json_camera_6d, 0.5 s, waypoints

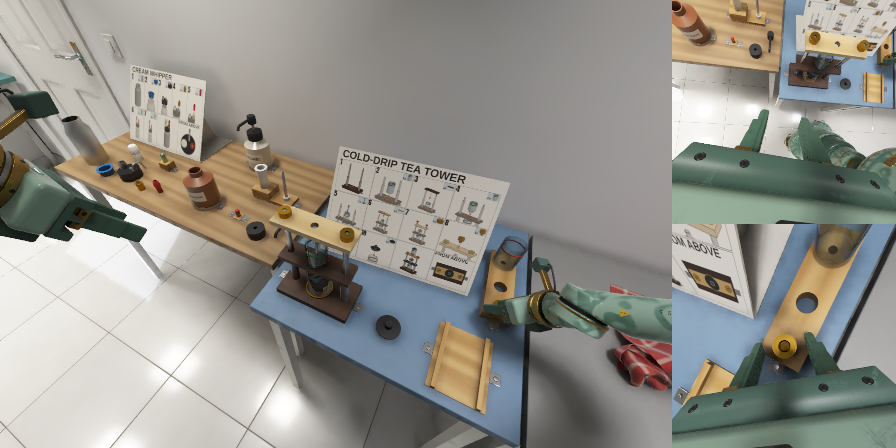R 395 196 677, -10 25 96, 98 -14 13, 56. L -287 1 383, 29 32 90, 82 40 -41, 42. Base. Head -4 45. Camera 662, 0 -70 -71
{"right": {"position": [0.395, 0.196, 0.677], "rotation": [-0.166, -0.958, 0.233, 0.982, -0.137, 0.133], "gripper": 0.056}, "left": {"position": [-0.287, 0.001, 0.383], "rotation": [0.487, -0.861, 0.150, 0.824, 0.395, -0.406], "gripper": 0.042}, "base": [0.000, 0.000, 0.000], "head": [-0.067, 0.794]}

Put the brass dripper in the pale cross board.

{"right": {"position": [0.395, 0.199, 0.680], "rotation": [-0.177, -0.956, 0.235, 0.979, -0.147, 0.142], "gripper": 0.016}, "left": {"position": [-0.287, 0.001, 0.383], "rotation": [0.487, -0.861, 0.150, 0.824, 0.395, -0.406], "gripper": 0.042}, "base": [0.000, 0.000, 0.001], "head": [-0.065, 0.795]}
